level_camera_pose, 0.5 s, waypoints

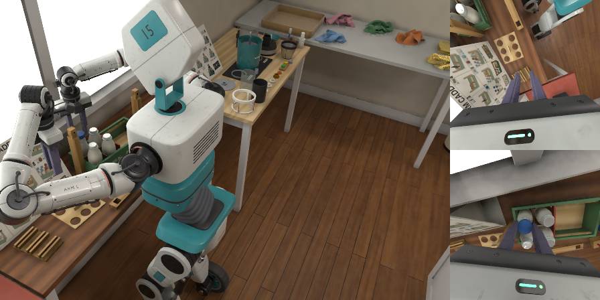R -526 1004 1266, 0 100 0, 74 0 68, 39. L -476 861 909, 0 100 0, 73 0 -68, 26. Base. Camera 1184, 4 64 77, 100 -6 0
R369751566500600500574500568039 L381715477500600500573500432026 B500500500

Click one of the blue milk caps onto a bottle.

R369757566500600500573500568000
